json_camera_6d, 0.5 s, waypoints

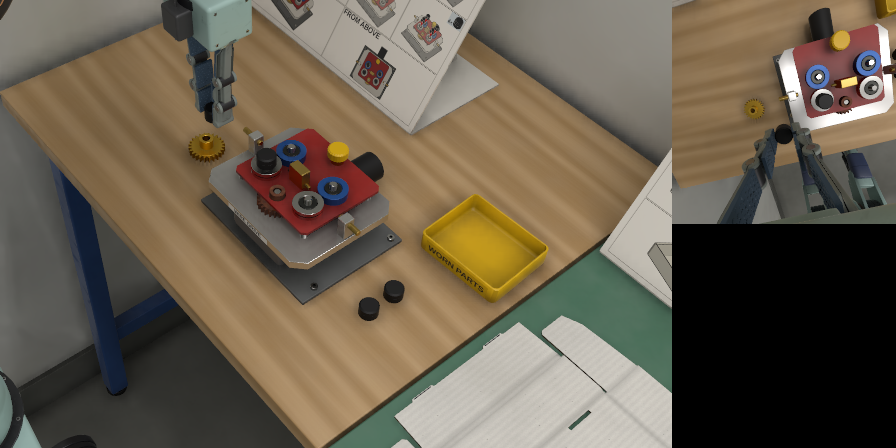R -153 -152 1160, -5 64 76, 65 60 -47, 25. Base. Camera 939, 6 -65 -75
{"arm": {"position": [-0.153, -0.152, 1.160], "rotation": [0.759, -0.472, 0.448, 0.649, 0.601, -0.466], "gripper": 0.025}, "base": [0.000, 0.000, 0.000]}

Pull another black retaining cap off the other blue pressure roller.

{"arm": {"position": [-0.224, -0.103, 1.231], "rotation": [0.759, -0.468, 0.453, 0.649, 0.602, -0.465], "gripper": 0.014}, "base": [0.000, 0.000, 0.000]}
